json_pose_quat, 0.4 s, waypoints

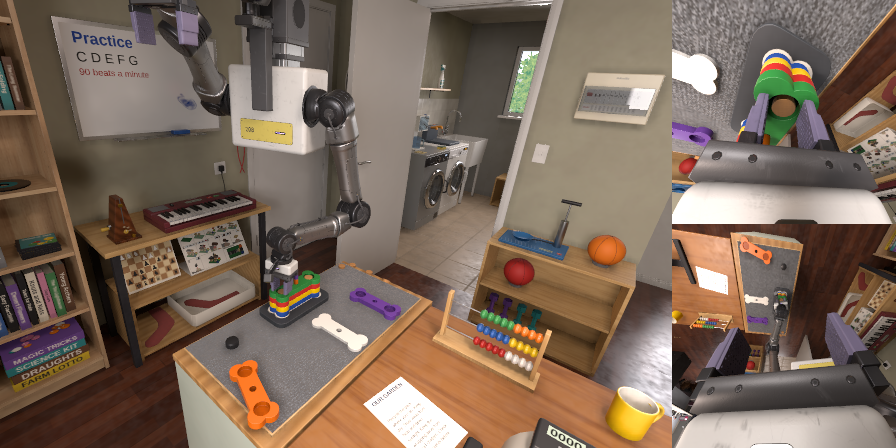R 569 100 818, 0 0 -100, 0 -100 0, 94. L 281 173 119, 0 0 -100, -4 -100 0, 37. Base. Camera 1116 670 763, -86 -33 -39, -38 92 6
{"right": {"position": [0.569, 0.100, 0.818], "rotation": [0.000, -1.000, 0.000, 0.000], "gripper": 0.094}, "left": {"position": [0.281, 0.173, 0.119], "rotation": [0.001, -1.000, 0.021, -0.001], "gripper": 0.037}, "base": [0.000, 0.000, 0.000]}

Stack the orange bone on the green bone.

{"left": {"position": [0.299, 0.172, 0.137], "rotation": [0.001, -1.000, 0.010, -0.001], "gripper": 0.077}}
